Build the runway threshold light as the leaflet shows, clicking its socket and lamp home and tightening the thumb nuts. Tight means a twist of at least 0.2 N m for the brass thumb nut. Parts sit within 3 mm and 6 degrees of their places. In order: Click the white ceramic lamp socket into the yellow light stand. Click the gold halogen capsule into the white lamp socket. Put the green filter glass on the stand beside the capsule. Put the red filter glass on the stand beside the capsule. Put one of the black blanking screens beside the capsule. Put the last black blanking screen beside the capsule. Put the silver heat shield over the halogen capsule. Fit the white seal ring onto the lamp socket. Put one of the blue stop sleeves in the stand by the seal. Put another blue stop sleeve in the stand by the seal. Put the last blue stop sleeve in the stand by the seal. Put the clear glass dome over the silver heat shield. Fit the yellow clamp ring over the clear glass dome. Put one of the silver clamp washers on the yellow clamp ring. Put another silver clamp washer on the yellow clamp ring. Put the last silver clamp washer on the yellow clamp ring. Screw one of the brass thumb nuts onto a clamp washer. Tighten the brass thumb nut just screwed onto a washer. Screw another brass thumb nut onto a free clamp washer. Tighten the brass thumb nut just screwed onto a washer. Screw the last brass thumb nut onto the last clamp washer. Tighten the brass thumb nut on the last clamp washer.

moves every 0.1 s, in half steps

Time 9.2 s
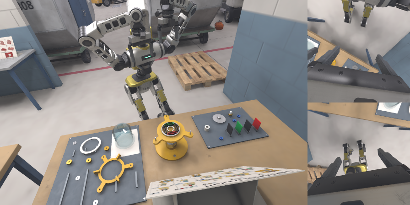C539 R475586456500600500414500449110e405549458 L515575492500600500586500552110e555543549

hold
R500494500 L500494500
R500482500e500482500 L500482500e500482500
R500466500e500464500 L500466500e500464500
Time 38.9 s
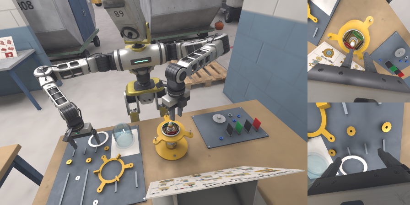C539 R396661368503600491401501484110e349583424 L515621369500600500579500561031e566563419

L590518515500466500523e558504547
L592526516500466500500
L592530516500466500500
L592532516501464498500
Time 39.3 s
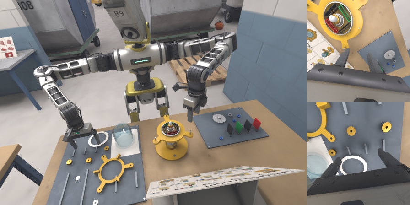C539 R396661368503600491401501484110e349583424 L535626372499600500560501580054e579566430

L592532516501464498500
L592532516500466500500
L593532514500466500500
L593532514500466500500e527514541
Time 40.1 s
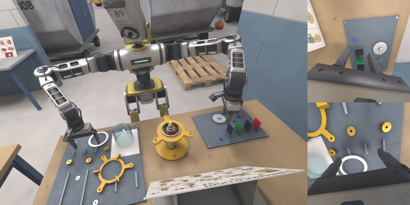C539 R396661368503600491401501484110e349583424 L576640379500600500511500599054e593575448

L588530514500466500500
L580528513500470500500
L566522511499476497500
L547516508499482497500
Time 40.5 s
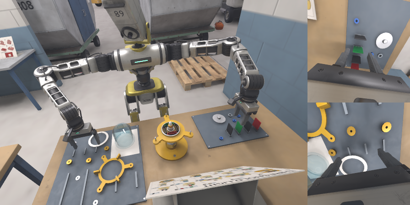C539 R396661368503600491401501484110e349583424 L593646382500600500488500599054e595579453

L527510504500490500500
hold
L502500501
hold
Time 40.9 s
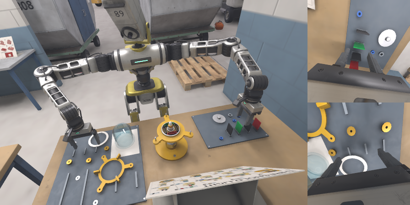C539 R396661368503600491401501484110e349583424 L597648383500600500484500599054e595580454

hold
L500516500
L500534500
L500538500
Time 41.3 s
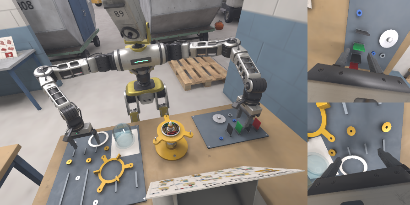C539 R396661368503600491401501484110e349583424 L597652383500600500484500599054e595581453

L500532500e498502495
L500528500
L500522500
L500514500
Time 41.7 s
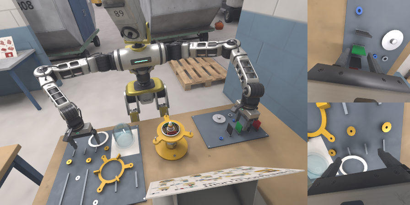C539 R396661368503600491401501484110e349583424 L597658383500600500484500599054e595582452

hold
hold
L500498500500500500460
L500498500500500500460
L500500500500500500460
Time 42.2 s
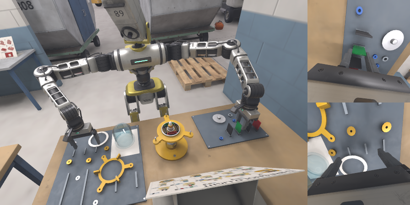C539 R396661368503600491401501484110e349583424 L597658383500600500484500599039e595582452

L500500500500500500490
L500500500500500500490
L500500500500500500490
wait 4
L500490500
L500478500
L500470500
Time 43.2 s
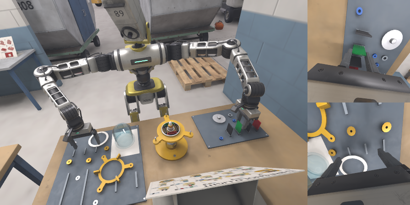C539 R396661368503600491401501484110e349583424 L597656383500600500484500599039e595582452

L496464500500498500500
L481448498500490500500
L464432497500482500500
L444430496500474500500
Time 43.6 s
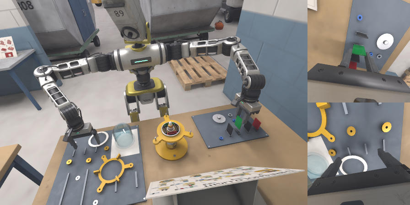C539 R396661368503600491401501484110e349583424 L593644382500600500477500597039e595578454

L434440496500468500500
L430454494500466500500e491476485
L428468493502464501500e489474482
L427478495502464501500
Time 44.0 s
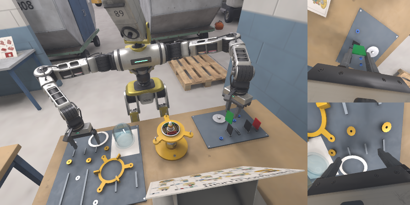C539 R396661368503600491401501484110e349583424 L578634381500600500453500588039e594573451

L427480495500464500500
L428480493500464500500
L428482493500466500500
L428482493500466500500
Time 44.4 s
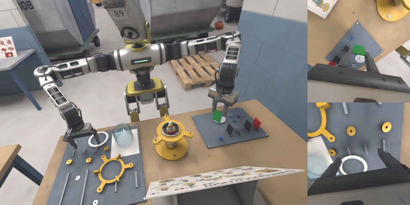C539 R396661368503600491401501484110e349583424 L562630380500600500431500573039e590570446

L427480495499464502500
L428480493499464502500e476474471
L428480493500464500500
L430480494500464500500
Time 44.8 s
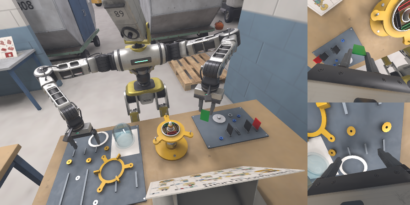C539 R396661368503600491401501484110e349583424 L546625379500600500414500552039e585565439

L430482494500466500500
L427482495500466500500
L427482495500464500500
L428482493499464502500
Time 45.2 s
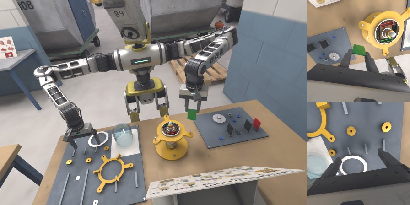C539 R396661368503600491401501484110e349583424 L530621378500600500404500527039e577560431

L430486494499464502500e457474469
L430490494500464500500
L430494494500466500500
L433496493499468502500
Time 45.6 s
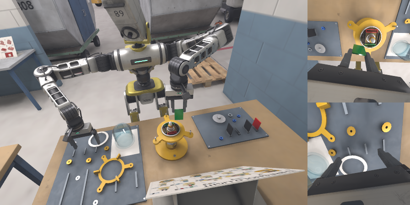C539 R396661368503600491401501484110e349583424 L514619376500600500400500501039e567555424

L441500495499472502500
L459506499500480500500
L477512498500488500500
L490510498500494500500
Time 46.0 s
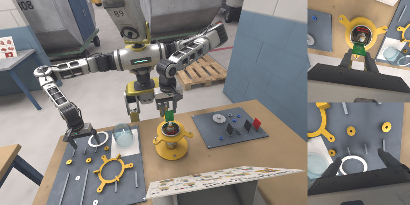C539 R396661368503600491401501484110e349583424 L504620376500600500401500484039e560554420

L498504499
hold
hold
L497506501501500494500
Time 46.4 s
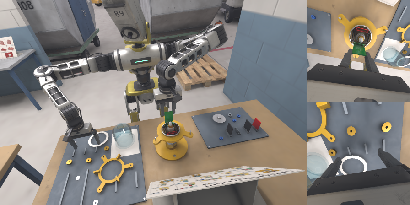C539 R396661368503600491401501484110e349583424 L504621376500600500401500483039e560554420

L497512501501500487500
L496514500502500486500
L496512500501500487500
L498512499
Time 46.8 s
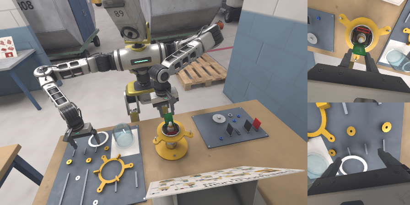C539 R396661368503600491401501484110e349583424 L503624376510599501402510484039e555553417

L500512500
L498510499
L494504499
L497502501499500506500
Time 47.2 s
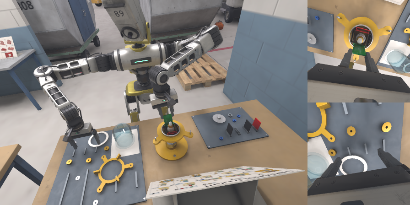C539 R396661368503600491401501484110e349583424 L503625376510599501402510483039e554554416

L504502502498500514500
L504506500497502516500
L504506500499502513500
L502504501
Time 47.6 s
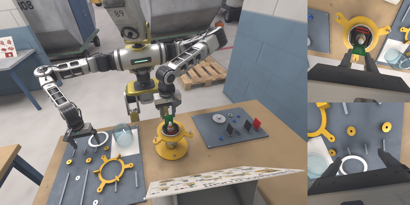C539 R396661368503600491401501484110e349583424 L504626376500600500401500484039e560556418

hold
hold
hold
L500504500
L500508500500500500510
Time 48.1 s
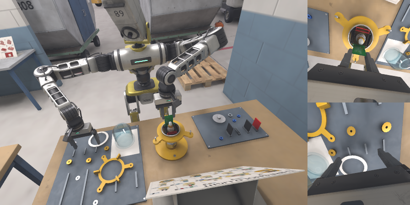C539 R396661368503600491401501484110e349583424 L504627376500600500401500484039e560557418

hold
L500502500
hold
hold
L500488500
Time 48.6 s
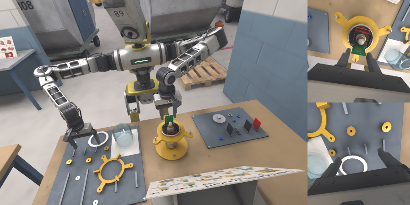C539 R396661368503600491401501484110e349583424 L504627376500600500401500484049e560557418

L500476500
L500468500e498480510
L506466501500502500500
L532470502500512500500
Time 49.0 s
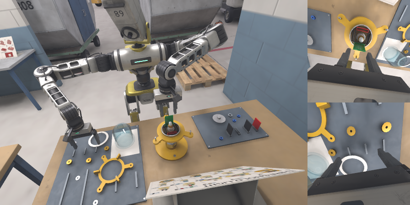C539 R396661368503600491401501484110e349583424 L505620376500600500401500486049e560554420

L564478505500524500500
L584490508500532500500
L591500509500536500505
L595514509500538500500
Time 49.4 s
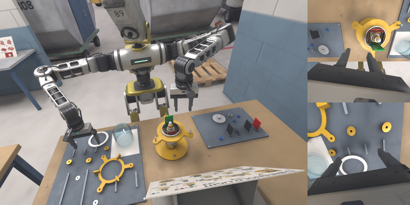C539 R396661368503600491401501484110e349583424 L524619377500600499401500511054e572556428

L595524509500538500500
L595530509501536498500e550528545
L593530508501536498500e543526544
L593528508500538500500e541528545
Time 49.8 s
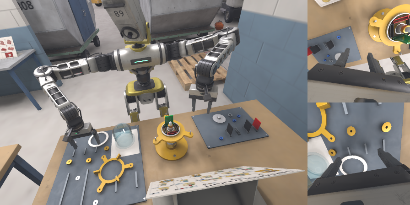C539 R396661368503600491401501484110e349583424 L545625379500600499407500538054e584563438

L594528511500538500500
L594528511501538498500
L593528508501538498500
L593528508500536500500
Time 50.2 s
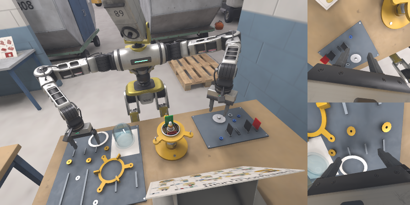C539 R396661368503600491401501484110e349583424 L565631381500600500422500563054e591570447

L595528509500536500500
L595528509500538500500
L593528508500538500500e511514525
L593528508501538498500
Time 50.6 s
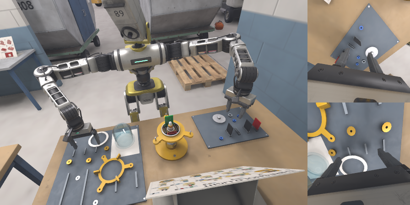C539 R396661368503600491401501484110e349583424 L587638383499600500442500582054e595575454

L595528509499538497500
L595530509500538500500
L593528508500538500500
L587526507498536499500
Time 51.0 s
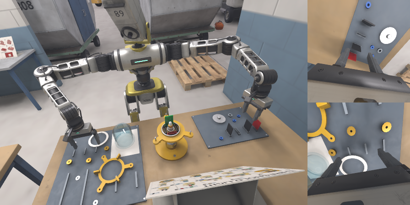C539 R396661368503600491401501484110e349583424 L607644385500600500467500595054e596579456

L578524507498532499500
L559518505501524498500
L539512502501516498500
L520504500500508500500
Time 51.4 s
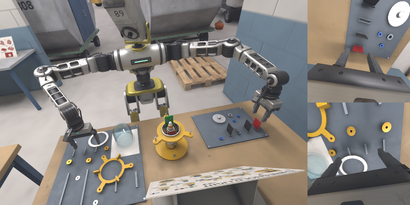C539 R396661368503600491401501484110e349583424 L619648386500600500483500599054e595581453

hold
L500500500
hold
L500502500
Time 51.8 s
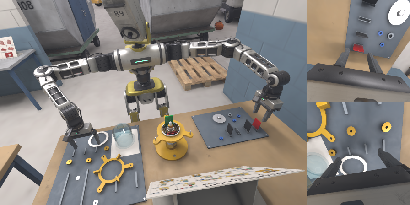C539 R396661368503600491401501484110e349583424 L619648386500600500483500599054e595581453

L500518500
L499534502500502500500
L499536502
L500532500
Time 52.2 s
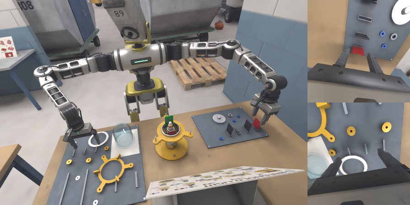C539 R396661368503600491401501484110e349583424 L619654386500600500484500599054e595583453

L500528500
L500522500e498502495
L500512500e498496495
hold
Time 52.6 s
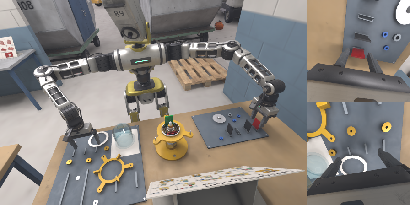C539 R396661368503600491401501484110e349583424 L619658386500600500484500599054e595584451

hold
L500500500500500500460
L500500500500500500460
L500500500500500500461
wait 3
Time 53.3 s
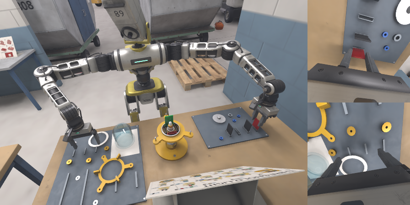C539 R396661368503600491401501484110e349583424 L619658386500600500484500599039e595584451

L500490500
L500478500
L500470500
L496464498500498500500
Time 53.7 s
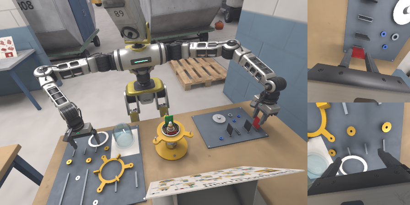C539 R396661368503600491401501484110e349583424 L619654386500600500484500599039e595582452

L480446495500492500500
L462430491500486500500
L442428487500476500500
L426436483500470500500
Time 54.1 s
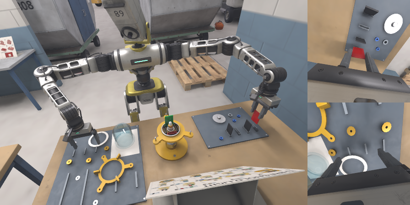C539 R396661368503600491401501484110e349583424 L611641384500600500473500596039e596578455

L415452478500466500500
L411468479502464501500
L411478479502464501500e489478477
L409478478500464500500e487476476
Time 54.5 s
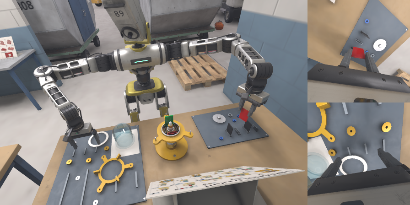C539 R396661368503600491401501484110e349583424 L592632380500600500449500586039e594574452

L409478478500464500500e484476473
L411480479500462500500
L411480479499462502500
L411478479499464502500
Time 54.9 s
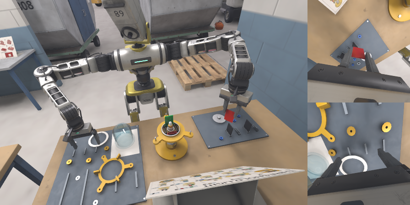C539 R396661368503600491401501484110e349583424 L572628375500600500427500568039e590569445

L411478479500464500500
L412478477500464500500
L411478479500464500500
L413480479500462500500e458472457
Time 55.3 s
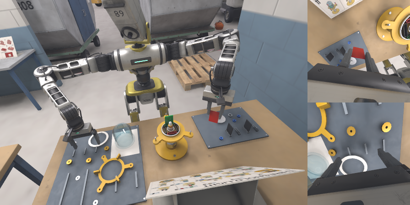C539 R396661368503600491401501484110e349583424 L552623370500600500411500546039e583564436

L411478479499462502500e455470459
L412478477499464502500
L412478477500464500500
L411478479500464500500
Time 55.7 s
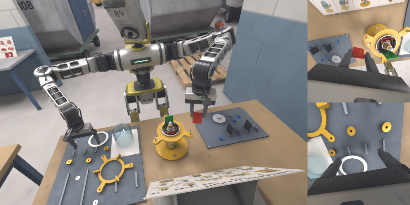C539 R396661368503600491401501484110e349583424 L533618366500600500402500520039e572559426

L411478479500464500500
L413482479498464499500
L419500480498466499500
L429516482499472502500
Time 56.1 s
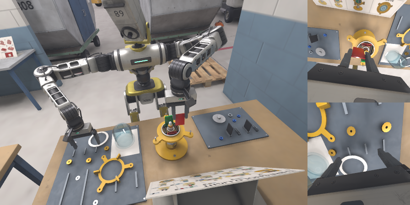C539 R396661368503600491401501484110e349583424 L513615361501600500400501493039e558556418

L453528487499482502500
L477530494500490500500
L492520498
hold
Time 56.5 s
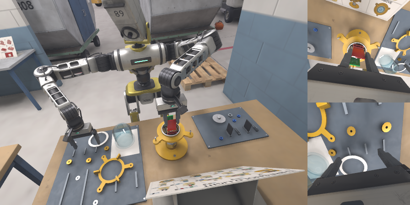C539 R396661368503600491401501484110e349583424 L507620359500600500401500484039e553558414

hold
L502500501
hold
hold
L502506501499500506500e512498508
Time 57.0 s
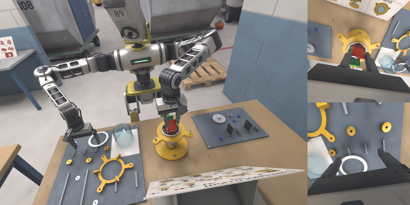C539 R396661368503600491401501484110e349583424 L507621359500600500401500484039e553558414

L504512500497500512500
L504514500496500514500
L504514500499500513500
L502514501
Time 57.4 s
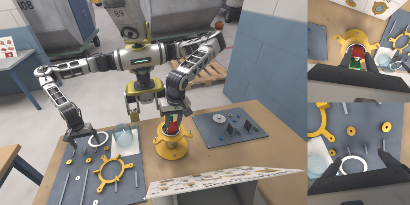C539 R396661368503600491401501484110e349583424 L508624360490600498402490484039e558560416

L502512501499500502500
L504508502
L506504501
L502504501503500493500
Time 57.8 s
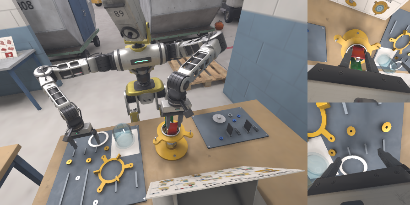C539 R396661368503600491401501484110e349583424 L508625360490599498402490484039e559560416

L496504498502500486500
L496506500503500484500
L496506498503500488500
L498504499501500494500
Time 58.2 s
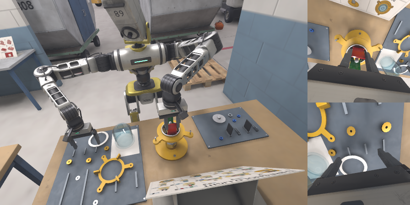C539 R396661368503600491401501484110e349583424 L507627359500600500401500484039e554560414

hold
hold
hold
L500504500
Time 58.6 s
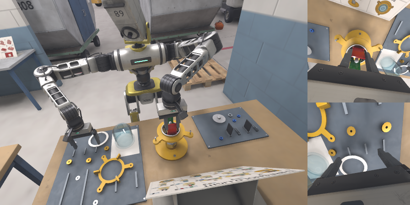C539 R396661368503600491401501484110e349583424 L507627359500600499401500484039e554560413

L500508500500500500510
L500508500
hold
hold
L500498500
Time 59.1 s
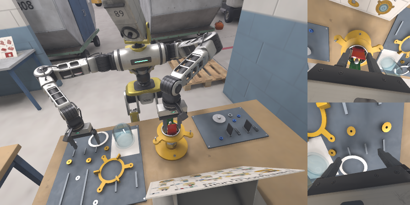C539 R396661368503600491401501484110e349583424 L507628359500600499401500484049e554560413

L500488500
L500476500
L500468500
L504466500500502500500
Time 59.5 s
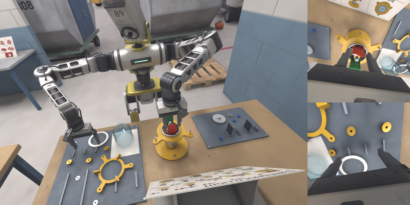C539 R396661368503600491401501484110e349583424 L507623359500600499401500484049e554558414

L528470506500512500500
L555476514500524500500
L575486519500532500500
L583498521501536498505
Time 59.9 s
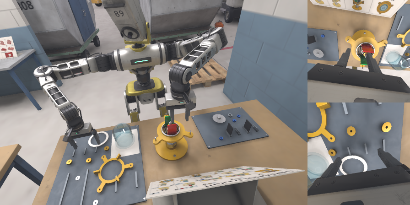C539 R396661368503600491401501484110e349583424 L518618362500600499400500500049e562557419

L583512521501538498500
L583522521500538500500e557516539
L585528522502538501500e552518540
L585528522500536500500
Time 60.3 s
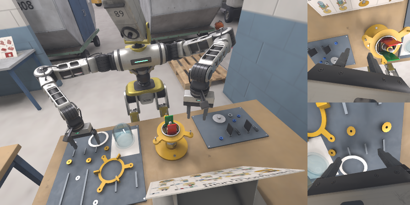C539 R396661368503600491401501484110e349583424 L536622366500600499404500528054e574561428

L583530521500536500500
L583530521501538498500
L583530521501538498500
L583530521500536500500
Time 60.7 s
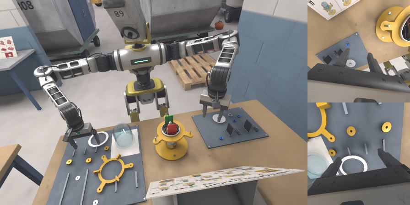C539 R396661368503600491401501484110e349583424 L555629371500600499416501554054e584567437

L583528521500536500500
L583528521500538500500e526518539
L583528521500538500500
L586528520501538498500
